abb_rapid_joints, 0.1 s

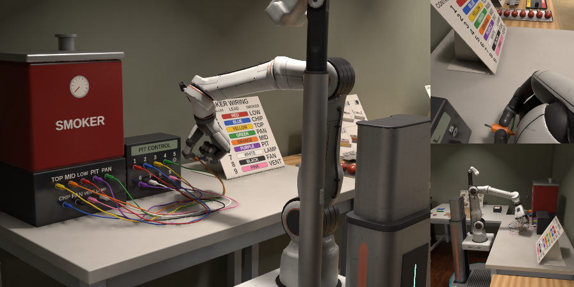R joints -6 -12 116 -54 71 111, 568 -54 112, 54 15 -83, -11 -96 -25, 0, tips 25 52 154, 26 79 156, 10 64 89, -14 60 80, -31 59 72. Torso joints 350. Base. Camera -844 1197 522, 71 -68 -18, -69 -72 0
MoveAbsJ [-6.1,-12.4,116.4,-54.0,70.9,110.6], vmax, fine, tool0;
g_MoveTo 0.0;
Set_thumb [24.8,52.4,154.3];
Set_index [26.0,79.0,156.4];
Set_middle [9.5,64.0,89.1];
Set_ring [-14.3,60.5,79.8];
Set_little [-30.9,59.3,72.4];
Set_torso [349.5];
Set_base [0.0,0.0,0.0];

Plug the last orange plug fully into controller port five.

MoveAbsJ [-5.3,-11.1,116.6,-50.7,65.7,109.2], vmax, fine, tool0;
Set_thumb [25.9,59.6,151.1];
Set_index [27.4,71.8,152.9];
Set_middle [9.5,63.8,89.3];
Set_ring [-14.8,60.3,80.2];
Set_little [-30.2,59.2,72.3];
Set_base [-0.1,0.0,0.0];
